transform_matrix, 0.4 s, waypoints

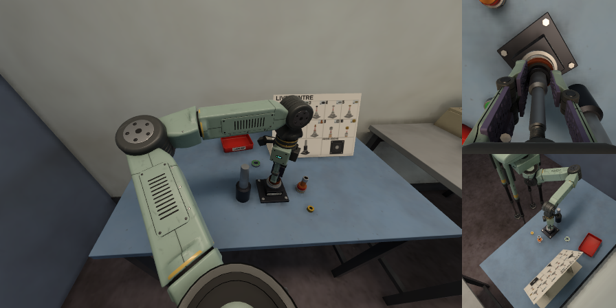R 625 -124 901, 0 0 -100, -89 45 0, 28. Base. Camera 240 7 1329, 75 7 -66, 9 -100 0
matrix: -0.447 -0.895 0.002 0.625 -0.895 0.447 0.000 -0.124 0.000 -0.002 -1.000 0.901; gripper: 0.028
base: 0.000 0.000 0.000

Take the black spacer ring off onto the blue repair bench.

matrix: -0.446 -0.895 0.003 0.631 -0.895 0.446 -0.001 -0.130 0.000 -0.003 -1.000 1.012; gripper: 0.000
